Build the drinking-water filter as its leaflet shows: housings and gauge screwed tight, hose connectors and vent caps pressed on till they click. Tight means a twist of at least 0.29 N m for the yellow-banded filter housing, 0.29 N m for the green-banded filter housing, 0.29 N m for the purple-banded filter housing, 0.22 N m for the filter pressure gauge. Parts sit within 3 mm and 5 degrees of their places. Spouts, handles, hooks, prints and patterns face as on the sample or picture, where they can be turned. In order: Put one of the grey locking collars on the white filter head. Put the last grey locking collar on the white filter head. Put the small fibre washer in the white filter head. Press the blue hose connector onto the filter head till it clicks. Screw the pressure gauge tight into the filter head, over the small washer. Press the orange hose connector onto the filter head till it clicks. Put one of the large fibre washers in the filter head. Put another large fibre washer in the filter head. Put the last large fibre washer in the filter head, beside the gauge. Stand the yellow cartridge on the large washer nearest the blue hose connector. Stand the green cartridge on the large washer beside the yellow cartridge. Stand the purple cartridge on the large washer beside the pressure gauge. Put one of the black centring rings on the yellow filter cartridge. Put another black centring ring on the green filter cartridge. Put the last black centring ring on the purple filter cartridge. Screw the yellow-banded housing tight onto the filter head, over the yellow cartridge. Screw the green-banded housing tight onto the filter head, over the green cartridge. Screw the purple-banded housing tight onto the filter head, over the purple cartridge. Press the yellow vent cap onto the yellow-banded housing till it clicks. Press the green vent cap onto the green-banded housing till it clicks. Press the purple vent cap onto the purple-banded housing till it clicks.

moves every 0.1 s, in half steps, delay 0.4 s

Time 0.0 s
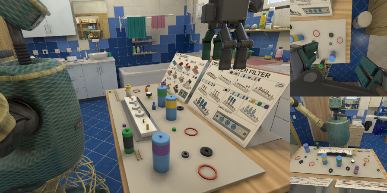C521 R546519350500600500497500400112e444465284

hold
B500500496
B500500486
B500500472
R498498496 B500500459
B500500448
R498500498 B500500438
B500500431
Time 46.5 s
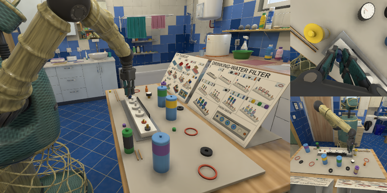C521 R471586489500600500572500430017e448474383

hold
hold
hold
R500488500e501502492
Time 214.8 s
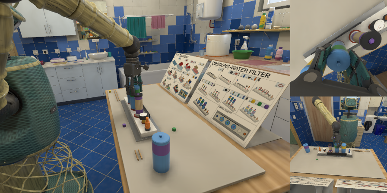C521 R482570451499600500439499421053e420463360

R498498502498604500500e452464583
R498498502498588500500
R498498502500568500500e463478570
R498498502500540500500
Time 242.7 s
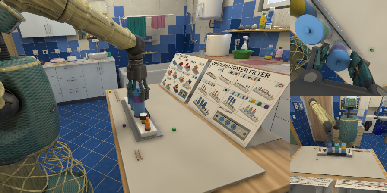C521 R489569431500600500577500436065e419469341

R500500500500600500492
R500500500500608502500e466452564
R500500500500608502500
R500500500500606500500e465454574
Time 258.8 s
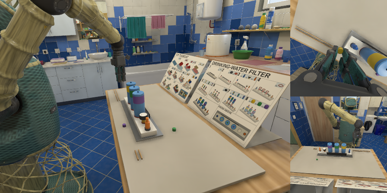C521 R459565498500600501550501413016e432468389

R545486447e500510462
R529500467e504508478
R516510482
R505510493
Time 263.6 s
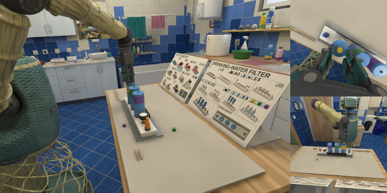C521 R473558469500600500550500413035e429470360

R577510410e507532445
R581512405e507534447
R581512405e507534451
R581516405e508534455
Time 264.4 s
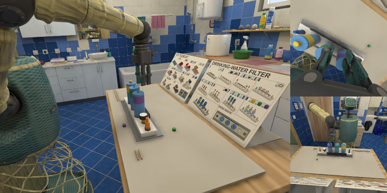C521 R498555441500600501550501413035e430479342

R556588436e522548478
R543594449e522546484
R536594460e523544486
R527580469e519538490
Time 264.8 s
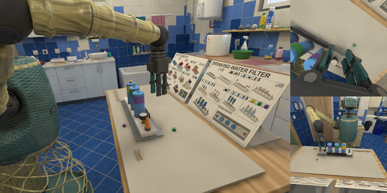C521 R515562422499600501550501413035e433488334

R520562478e514528495
R511542487e510520497
R505524493e506512497
R504510498
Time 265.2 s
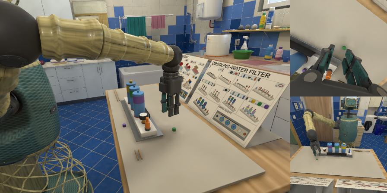C521 R525582410499600500550501413035e438498330

hold
hold
hold
R498498500
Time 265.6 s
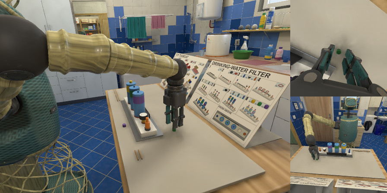C521 R528592406500600500550501413035e440503329

hold
hold
hold
R498506502
R496514502
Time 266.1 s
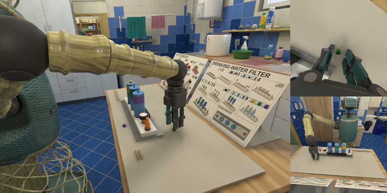C521 R528593406500600500550500413035e440503329

R496522502
R498526502
R500522500
R500514500
hold
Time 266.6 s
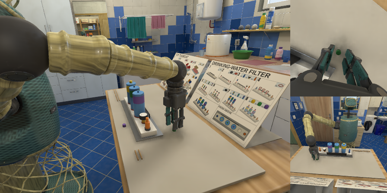C521 R528594406500600500550500413035e441504329

hold
hold
hold
hold
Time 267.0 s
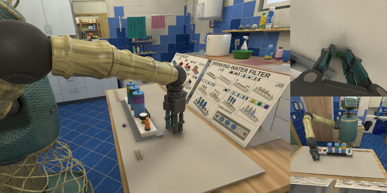C521 R528599406500600500550500413035e442505329

R500500502
hold
hold
R500500500
hold
R500500500500500500472
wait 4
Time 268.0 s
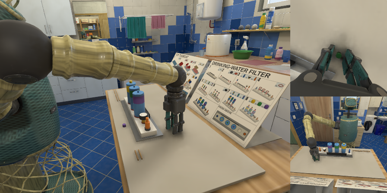C521 R528599406500600500550500413035e442505329

hold
R500486502e498498498
R500468502e494492499
R498440500e488480499
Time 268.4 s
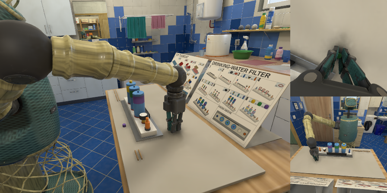C521 R528599406500600500550500413012e442505329

R498418500e482470500
R498398500e480464504
R498392504498500500500e479462506
R489402513e481462510
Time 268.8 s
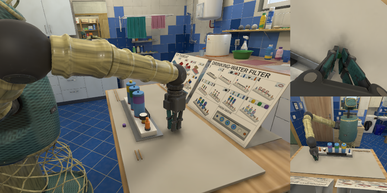C521 R528596406500600500550500413012e441504329

R475420529e483464514
R455436555e484462518
R435448577e484460524
R425460590e485458528
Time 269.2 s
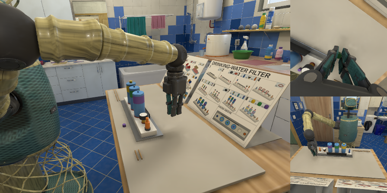C521 R528576406500600500550500413012e437497329

R421470594e487462531
R419476595e489464535
R421478594e490466539
R425480592e492468541
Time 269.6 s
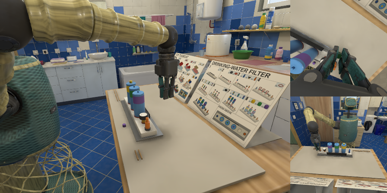C521 R519561417501600499550499413012e433489333

R430484585e494470541
R443492570e497476534
R453500553e499484526
R473506533
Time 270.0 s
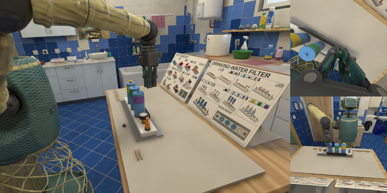C521 R501555437501600499550499413012e430480341

R487510515
R496508504
R498504502
hold
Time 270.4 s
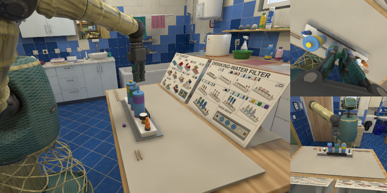C521 R488553452500600499550499413012e429475349

hold
R489500493
R479504488
R477510486
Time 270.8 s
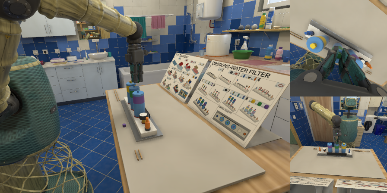C521 R487555454500600500550500413012e429474350

R483518492
R492522497
R498520498
hold
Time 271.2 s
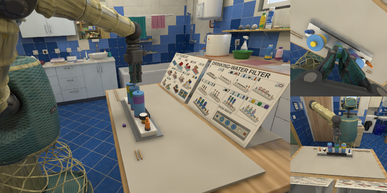C521 R484555453500600500550500413012e428474348

hold
hold
hold
R500504502e506508495
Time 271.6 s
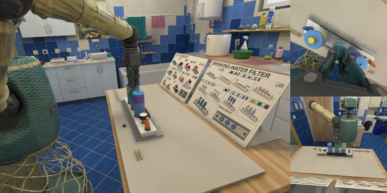C521 R482559451500600500550499413012e428474347

R500512502
R500516500
R500522500
R500528500
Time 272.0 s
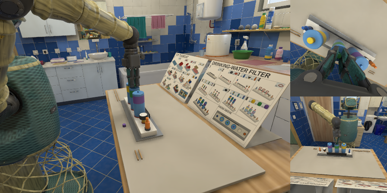C521 R482559451500600500550500413012e428474347

R500530500
hold
hold
R500522500
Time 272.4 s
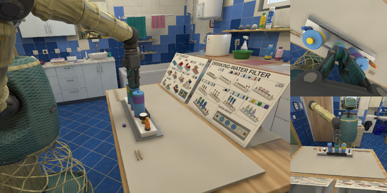C521 R482560451501600500550499413012e429475346

R500512500
R498504500
R498498500
hold
R498496502
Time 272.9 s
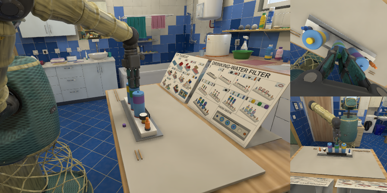C521 R482560451501600500550499413012e428475346

hold
hold
R498500500
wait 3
R500500500
hold
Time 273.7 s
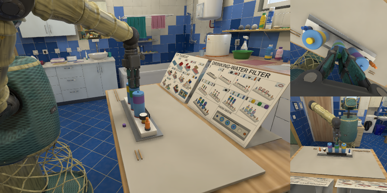C521 R482560451500600500550500413012e428475347

hold
hold
R500500500500500500523
hold
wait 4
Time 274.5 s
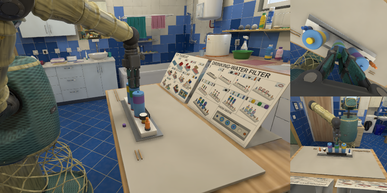C521 R482560451500600500550500413019e428475347

R498486502
R498472500
R495468492
R490474481500502500500
R478484458e476500456
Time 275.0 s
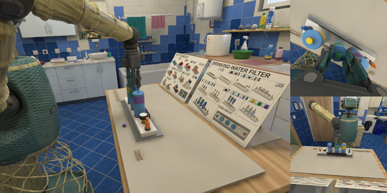C521 R482560451500600500550500413035e428475347

R467492435500502500500e465506431
R455500412500504500500e451510414
R450506400500504500500e442514403
R452526406500504500500e451524408
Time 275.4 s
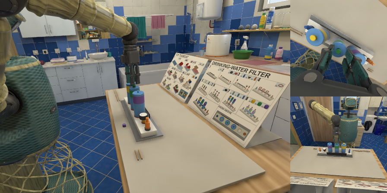C521 R481555449500600500550500413035e425473345

R460552420
R472584444498504502500
R482604466e509534471
R492608485498504502500e527534489
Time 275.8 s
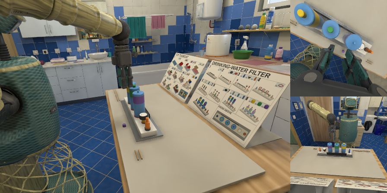C521 R473554432501600500547500412035e415475327

R497600494500504500500e532528501
R498580500500504500500e529520507
R498562502e523516508
R500542500500502500500e517512508
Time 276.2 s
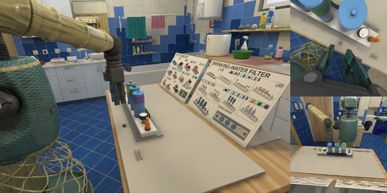C521 R466570418500600500545500411035e412482315

R500526500
R500510500
hold
hold
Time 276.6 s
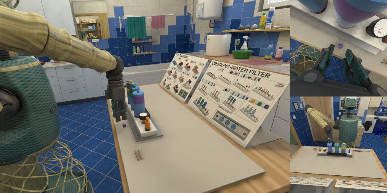C521 R466589417500600500543500410035e418487316

R500508500
R500516500
R502524500
R502526498
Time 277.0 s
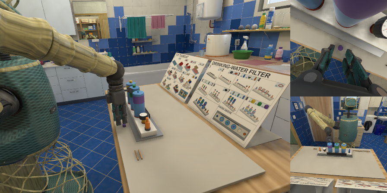C521 R466592417500600500542500409035e419488316

R500522500
R498514500e508508499
R498506500e504506498
R500502500e500502500
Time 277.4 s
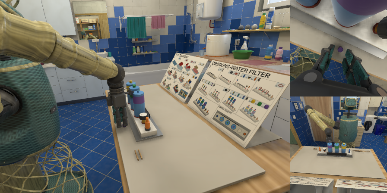C521 R466596417500600500542500409035e420488317

hold
hold
R500500500500500500474
hold
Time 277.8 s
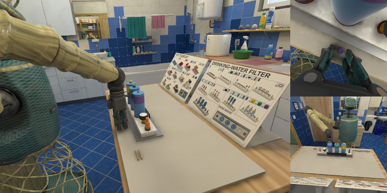C521 R466599417500600500542500409035e422490317

hold
hold
hold
R500498502500500500493
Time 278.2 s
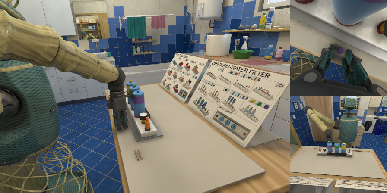C521 R466599417500600500542500409027e422490317

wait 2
R498500500
R498498500
R500486500
R500470500
R500442500e477484490
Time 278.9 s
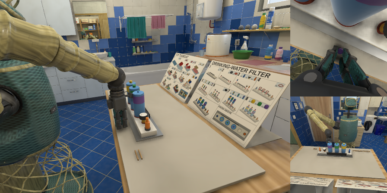C521 R466599417500600500542500409016e422490317

R500416502e469478489
R498392502e461472490
R500380502e459470492
R507384505e466470499
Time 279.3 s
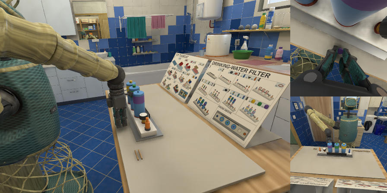C521 R466596417500600500542500409016e420488317

R519396512e481470514
R547414527e508472537
R575430543e532476559
R590454551e549484571
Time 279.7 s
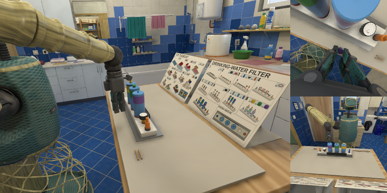C521 R466574417500600500542500409016e412483314

R592474553e553492571
R575496545e548500560
R558510532e539506544
R534518519e524508524
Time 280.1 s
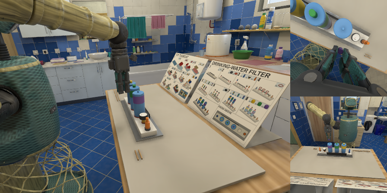C521 R475555422499600500542500409016e413477321

R513522509e513508509
R502514502500500498500
hold
hold
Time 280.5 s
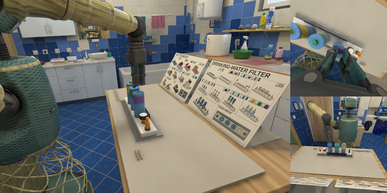C521 R491552432499600500542500409016e423476334

R490502497
R479502492
R469502487
R462504484
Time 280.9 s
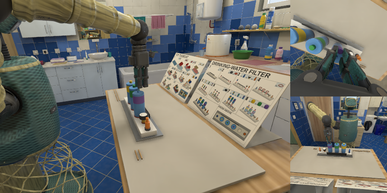C521 R493555433500600500542500409016e424477335

R471512489e488504477
R485518495e501508488
R496520498
R500516500
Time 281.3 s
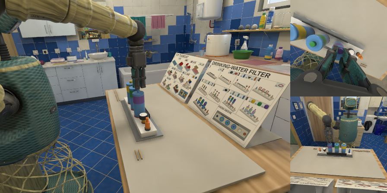C521 R489555431500600500542500409016e422477333

hold
hold
hold
R498506500
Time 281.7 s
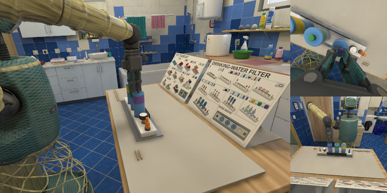C521 R485559429500600500542500409016e421478330

R498512500
R500516500
R500522502
R500528502
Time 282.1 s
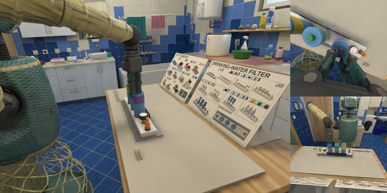C521 R485560429500600500542500409016e421478330

R500530500
R500530500
hold
hold
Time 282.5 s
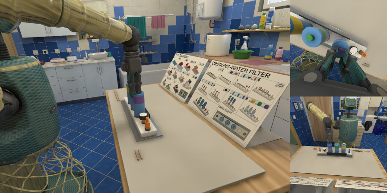C521 R485560429502600500542500409016e421478329

R500520502
R500512502
R500504500e506506501
R500500500e504506500
R500498500e504502500
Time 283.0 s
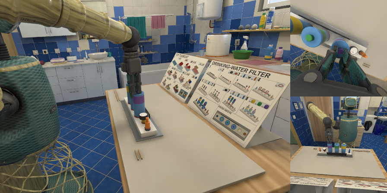C521 R485561429502600501542500409016e420478329

hold
hold
hold
R500498502500500500540
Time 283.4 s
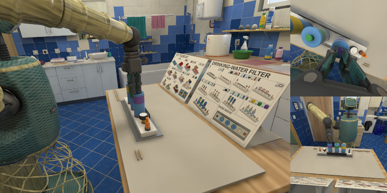C521 R485561429500600500542500409016e421478329

R500498502500500500540
R500498500500500500540
R498500500500500500536
hold
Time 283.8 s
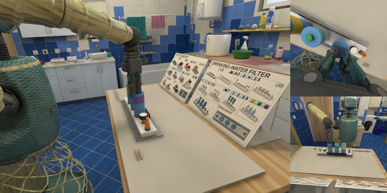C521 R485561429500600500542500409016e421478329

hold
hold
hold
R500488500
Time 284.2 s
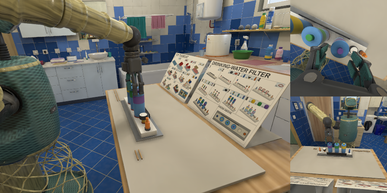C521 R485560429500600500542500409071e421478329

R500470500
R494444503
R486422503e476480500
R470410503e467476495
R458414502e463474494
